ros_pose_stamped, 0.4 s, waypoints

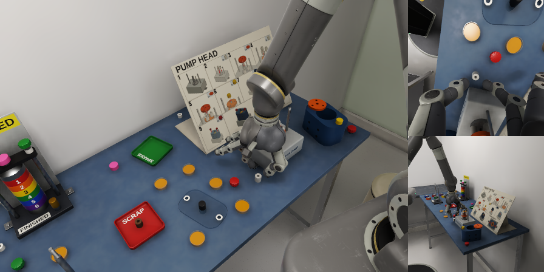R 462 14 63, 3 1 -100, 86 50 3, 28, tips 0 -27 176, 30 123 159, 0 24 178, -30 124 157. Base. Camera -13 329 703, 70 -23 -68, -37 -92 -7
pose: {position: {x: 0.4619, y: 0.0140, z: 0.0626}, orientation: {x: 0.499, y: 0.866, z: 0.014, w: 0.010}}
gripper: {position: 0.0280}
thumb: {thumb_x: 0.0000, thumb_y: -0.0269, thumb_z: 0.1761}
index: {index_x: 0.0303, index_y: 0.1228, index_z: 0.1588}
middle: {middle_x: 0.0000, middle_y: 0.0243, middle_z: 0.1781}
ring: {ring_x: -0.0303, ring_y: 0.1243, ring_z: 0.1572}
base: {forward: 0.0000, left: 0.0000, turn_left: 0.000}

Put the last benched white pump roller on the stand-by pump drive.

pose: {position: {x: 0.4623, y: 0.0143, z: 0.0326}, orientation: {x: 0.499, y: 0.867, z: 0.014, w: 0.010}}
gripper: {position: 0.0272}
thumb: {thumb_x: 0.0000, thumb_y: -0.0269, thumb_z: 0.1762}
index: {index_x: 0.0303, index_y: 0.1247, index_z: 0.1570}
middle: {middle_x: 0.0000, middle_y: 0.0241, middle_z: 0.1780}
ring: {ring_x: -0.0303, ring_y: 0.1247, ring_z: 0.1572}
base: {forward: -0.0002, left: 0.0000, turn_left: 0.000}
